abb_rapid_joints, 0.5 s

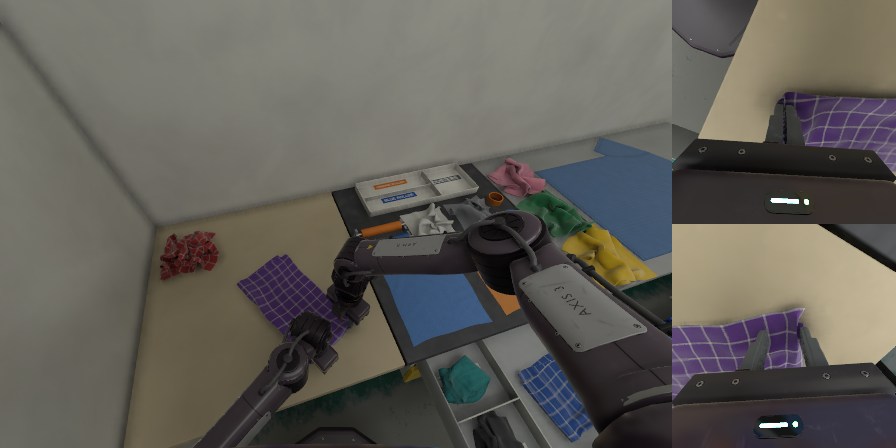R joints 72 6 -122 66 -50 -1 18, 456 -25 822, -2 4 -100, -69 -72 -2, 40. L joints -8 8 -37 97 9 -82 -15, 353 50 827, 8 1 -100, 69 72 6, 2. Torso joints 884. Base. Head 0 49. Camera 134 0 1592, 66 0 -75, 0 -100 0
T_ROB_R: MoveAbsJ [72.0,5.6,-122.1,65.6,-50.4,-1.4,17.8], vmax, fine, tool0;
T_ROB_R: g_MoveTo 40.3;
T_ROB_L: MoveAbsJ [-8.0,8.5,-37.2,96.6,9.3,-81.5,-15.1], vmax, fine, tool0;
T_ROB_L: g_MoveTo 1.7;
Set_torso [883.7];
Set_base [0.0,0.0,0.0];
Set_head [0.1,48.6];

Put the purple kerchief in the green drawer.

T_ROB_R: MoveAbsJ [72.1,7.0,-122.2,67.7,-50.0,-2.5,18.1], vmax, fine, tool0;
T_ROB_R: g_MoveTo 40.2;
T_ROB_L: g_MoveTo 3.3;
Set_base [-0.1,-0.1,0.0];
